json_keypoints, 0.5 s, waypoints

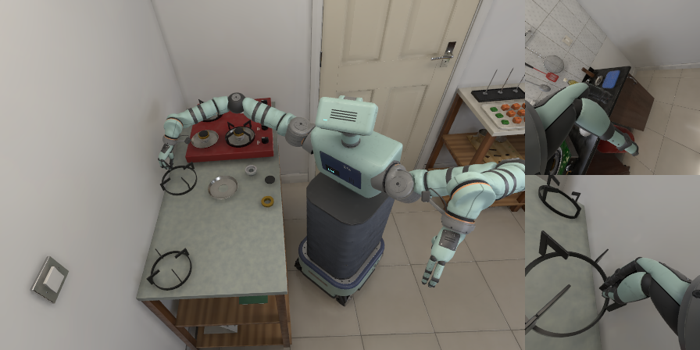R 548 -626 161, 0 -1 -100, 100 2 0, 0, tips 13 35 104, 20 45 106, 5 45 104. L 400 426 385, 0 0 -100, -97 -26 0, 81, tips 13 10 103, 18 -89 104, 3 -90 105. Base. Camera 887 419 1118, -44 -52 -73, -69 71 -9
{"right": {"points": [547.3, -625.6, 281.1, 537.6, -626.5, 161.1, 557.6, -626.2, 161.2], "thumb": [13.3, 35.4, 104.3], "index": [20.3, 45.4, 105.7], "middle": [4.9, 44.9, 104.5]}, "left": {"points": [399.8, 425.5, 505.1, 351.3, 413.1, 385.0, 448.6, 438.8, 385.2], "thumb": [12.7, 10.3, 103.3], "index": [17.8, -89.0, 104.3], "middle": [3.5, -89.5, 105.2]}, "base": [0.0, 0.0, 0.000]}

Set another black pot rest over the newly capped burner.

{"right": {"points": [547.5, -625.7, 284.5, 537.7, -626.2, 164.5, 557.7, -625.9, 164.5], "thumb": [20.6, 77.4, 71.7], "index": [13.6, 21.0, 91.5], "middle": [3.0, 24.4, 90.2]}, "left": {"points": [399.3, 425.8, 505.1, 351.0, 413.4, 384.9, 448.2, 439.1, 385.2]}}
